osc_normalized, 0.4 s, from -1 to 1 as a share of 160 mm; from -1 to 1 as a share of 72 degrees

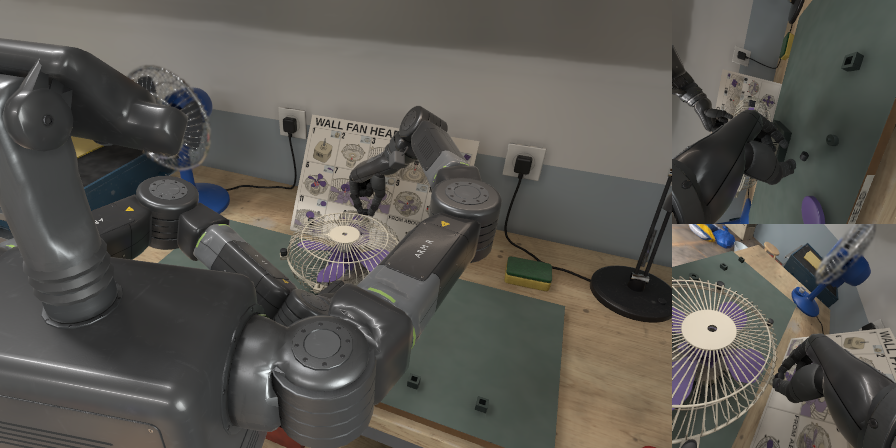R 613 -184 155, -2 0 -100, 21 98 -1, 1, tips 16 36 125, 16 60 127, 7 44 65, -10 42 58, -21 41 53. L 337 -176 72, 44 29 -85, -73 66 -16, 10, tips 15 -29 124, 15 -64 125, 7 -44 74, -10 -40 66, -22 -39 59. Base. Camera -286 -301 714, 82 17 -55, 20 -98 -1

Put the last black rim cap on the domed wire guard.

[-0.004, -0.002, 0.000, 0.000, 0.000, 0.000, 1.00, -0.008, 0.003, 0.000, 0.000, 0.000, 0.000, 0.000, 0.000, 0.000, 0.000, 0.000, 0.000, 0.000, 0.000, 0.000, 0.028, 0.026, -0.119, 0.000, 0.001, -0.008, 0.78, 0.000, 0.000, 0.000, 0.000, 0.000, 0.000, 0.000, 0.000, 0.000, 0.000, 0.000, 0.000, 0.000, 0.000, 0.000, 0.000, 0.000, 0.000]
